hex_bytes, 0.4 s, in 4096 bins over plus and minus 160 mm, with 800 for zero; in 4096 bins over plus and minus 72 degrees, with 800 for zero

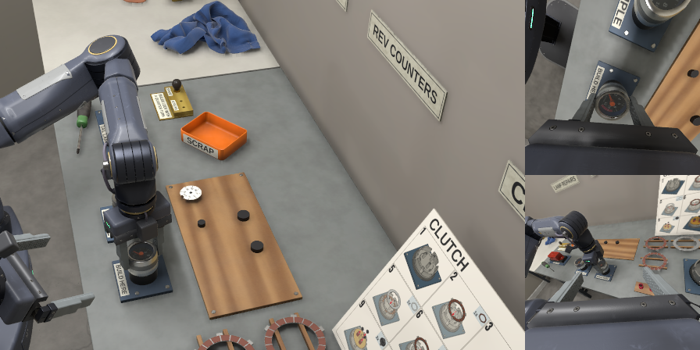R -259 795 724, 57 48 67, 65 24 -72, 110. L -185 990 944, 0 100 0, 82 0 57, 59. Camera 1044, 3 64 77, 100 -4 0

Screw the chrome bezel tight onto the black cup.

8008007FF8008008000007FF800800800800800515
